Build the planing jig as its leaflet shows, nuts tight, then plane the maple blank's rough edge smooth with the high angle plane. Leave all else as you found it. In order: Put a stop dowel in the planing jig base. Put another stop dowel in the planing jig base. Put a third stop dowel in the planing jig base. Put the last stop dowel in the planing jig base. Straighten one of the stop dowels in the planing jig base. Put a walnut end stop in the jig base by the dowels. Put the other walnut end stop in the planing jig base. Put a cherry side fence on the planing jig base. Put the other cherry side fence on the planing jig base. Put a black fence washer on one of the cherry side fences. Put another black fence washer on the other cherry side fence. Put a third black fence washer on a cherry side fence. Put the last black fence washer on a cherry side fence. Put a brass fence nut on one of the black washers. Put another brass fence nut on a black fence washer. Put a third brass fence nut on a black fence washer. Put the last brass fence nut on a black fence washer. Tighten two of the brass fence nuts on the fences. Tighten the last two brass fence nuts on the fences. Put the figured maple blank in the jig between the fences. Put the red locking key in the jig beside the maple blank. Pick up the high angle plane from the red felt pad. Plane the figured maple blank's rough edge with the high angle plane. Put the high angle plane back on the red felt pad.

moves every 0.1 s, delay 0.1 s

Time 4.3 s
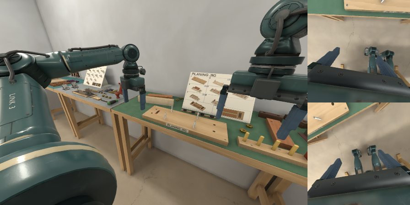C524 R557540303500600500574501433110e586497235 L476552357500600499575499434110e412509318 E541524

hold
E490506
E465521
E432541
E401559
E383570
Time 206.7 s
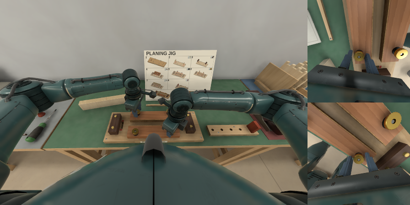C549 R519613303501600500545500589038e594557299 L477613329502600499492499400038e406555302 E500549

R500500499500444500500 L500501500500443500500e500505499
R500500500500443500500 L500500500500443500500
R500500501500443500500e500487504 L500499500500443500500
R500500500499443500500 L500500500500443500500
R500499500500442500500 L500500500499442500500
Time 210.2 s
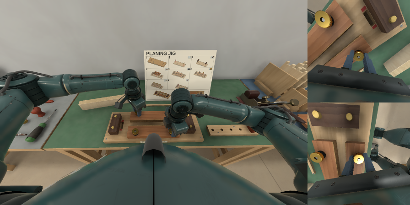C549 R519613303500600499528499404029e592572293 L477613329502600499438502578028e406548304 E500549

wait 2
R499499501500476500510 L500499501500476500510e499498500
R499499501500452500509 L500499501500452500500
R500499501500442500500e502483508 L500500500500443500500
R500500500500442500500 L500500500500443500500
R500500499500443500500 L500500500500442500500
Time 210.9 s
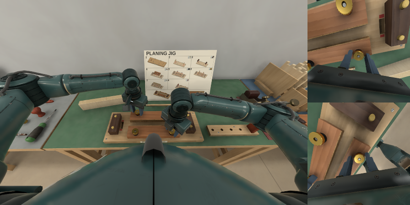C549 R519613303500600500582499442038e593566295 L477613329502600499403502523038e406549303 E500549

R500500499500443500500 L500500500500443500500e500504499
R500500500500443500500 L500500500500443500500
R501500500500443500500 L500500499500443500500
R500500500500443500500 L500501499499442500500e500505499
R500500500500443500500e500486505 L500500500500443500500
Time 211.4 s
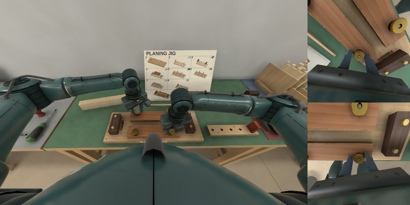C549 R519613303500600500590500544038e594560297 L477613329502600499434501425038e406552303 E500549

R500500500500443500500 L500500500500443500500
R500500500500444500500 L500500500500444500500
R500500499500443500500 L500500500500443500500
R500500500500443500500 L501500500500443500500e501505499
R500500500500442500500 L500500500499442500500
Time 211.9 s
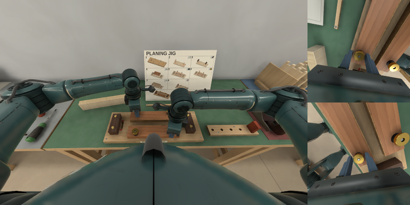C549 R519613303500600500505500600038e594555299 L477613329502600499533499406038e406556302 E500549

R500499500500442500500 L500500500500442500500
R500500500500443500500e499487504 L500500500500444500500
R500500500500443500500 L500500500500443500500
R500500500500443500500 L500500500500442500500e500506498
R500500500500442500500 L500500499500442500500
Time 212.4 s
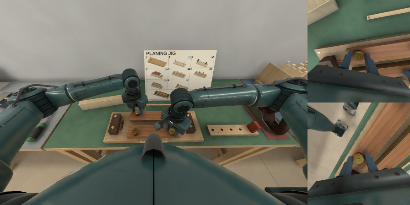C549 R519613303501600500415501552038e593549301 L477613329502600499599498484038e407560301 E500549

R500500500500443500500 L501500500500443500500
R500500500500451500462 L501501500500451500462
R500500500500491500500 L500500500500491500500
R500500500500533500500 L500500500500534499500e497492502
R500500500500553500500 L500499501500553499500
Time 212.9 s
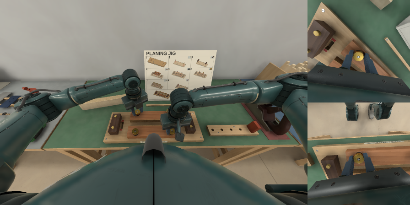C549 R519613303501600500400501495028e593548301 L477613329501600499591499542027e407561300 E500549

R500500500500558500500 L500499501501557500500
R499500500500558500500e501507498 L500499501501558500500
R499499500500557500500 L500499501500558500500
R499499500500557500500 L500499501500557500500
R499499500500558500500 L500499501500557500500
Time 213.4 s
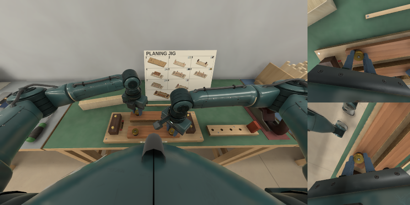C549 R519613303501600500447501585028e594553300 L477613329501600499581498441027e407557302 E500549

R499499500500558500500 L500499501500558500500
R499499500500556500500 L500499501500557500500e500490503
R499499500500557500500 L500499501500557500500
R499499500500557500500e500507498 L500499501500556500500
R499499501500557500500 L500499501500557500500
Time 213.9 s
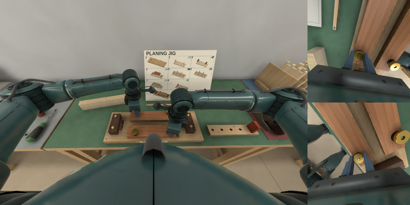C549 R519613303501600499550500587028e594558298 L477613329501600499487499401027e406553303 E500549

R499499501500556500500 L500499501500557500500
R499499501501557500500 L500499501500557500500
R499499501501558500500 L500499501500558500500e500491502
R499499501501558500500 L500499501500558500500
R499499501500557500500 L500499501500556500500
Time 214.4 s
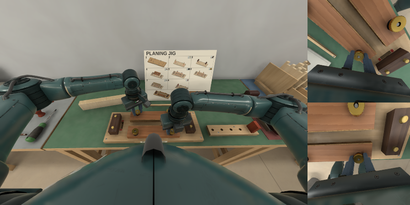C549 R519613303500600499600500498028e593564296 L477613329502600499407501464027e406550303 E500549

R499499501500557500500e497509497 L500499501500557500500
R499499501500557500500 L500498501500557500500
R499498501501557500500 L500498501500557500500
R499498501501553499500 L500498501500553500500
R499498501500534500500 L500498501500534500500
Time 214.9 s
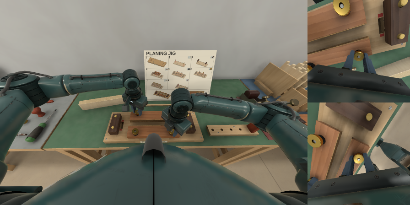C549 R519613303501600500547499412028e592571293 L477613329502600499423502564027e406548304 E500549

hold
hold
L500498501500500500500
hold
R500498501501496500510 L500498501500496500511
R500498501501476500500 L500498501500476500500e499498500
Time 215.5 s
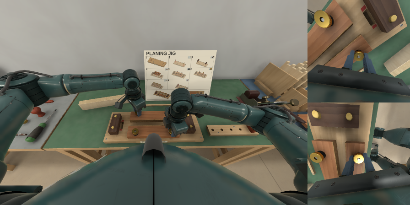C549 R519613303500600499529499404029e592571293 L477613329502600499437502578028e406548304 E500549

R500500500500454500500 L499500500500454500500
R500501500499445500500 L500501500500445500500
R500500500499444500500e502485506 L500500499499444500500
R500500500500443500500 L500500499499443500500
R500500500500443500500 L500501500500443500500e499503499
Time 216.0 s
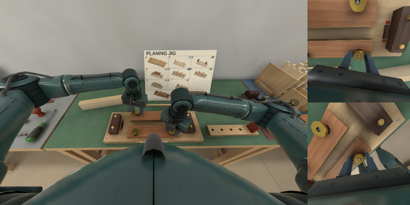C549 R519613303501600499592499461038e593565296 L477613329502600499400502501038e406550303 E500549

R500500499500443500500 L500500500500443500500
R501500500500443500500 L500499500500442500500
R500500500500443500500e501486505 L500500500500442500500
R500500500500443500500 L500501500500443500500
R500500500500443500500 L500500500500443500500e500504499
